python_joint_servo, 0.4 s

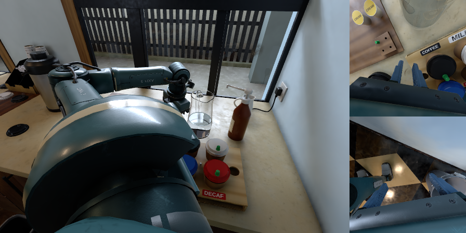R joints 3 37 -87 49 -160 14 -113, 91 -360 488, 0 -1 -100, 2 -100 1, 110. L joints 96 113 -101 109 -102 86 13, 241 587 1005, -2 13 -99, 27 -96 -13, 25. Torso joints 477. Base. Head 70 36. Camera 59 82 1420, 28 76 -59, 94 -34 0
right.servo_j([0.050, 0.646, -1.516, 0.856, -2.797, 0.242, -1.971])
right.gripper.move(0.110)
left.servo_j([1.676, 1.970, -1.768, 1.903, -1.772, 1.508, 0.221])
left.gripper.move(0.025)
torso.move(0.477)
base.move(0.000, 0.000, 0.000)
head.move(1.221, 0.637)

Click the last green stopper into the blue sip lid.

right.servo_j([0.048, 0.654, -1.511, 0.872, -2.802, 0.249, -1.969])
left.servo_j([1.690, 1.989, -1.823, 1.766, -1.932, 1.398, 0.767])
torso.move(0.475)
